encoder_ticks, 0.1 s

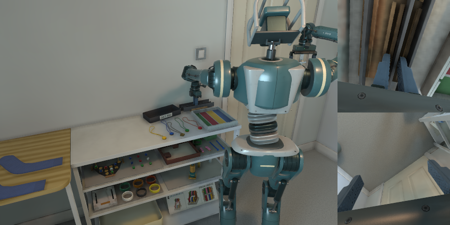R joints 138 58 -116 109 -62 98 -133, 391 -280 376, 0 0 -100, 0 100 0, 110. L joints 81 31 -111 43 -75 67 -54, 595 341 34, 0 -1 -100, -90 -44 1, 14. Torso joints 433. Base. Camera -1119 322 779, 90 12 -42, 11 -99 -4
3622,2712,724,3288,1339,3158,532,110,2967,2405,783,2540,1191,2805,1434,14,433,0,0,2048

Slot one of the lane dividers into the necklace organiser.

3622,2711,724,3288,1339,3158,532,110,2968,2406,783,2543,1190,2805,1436,14,433,0,0,2048
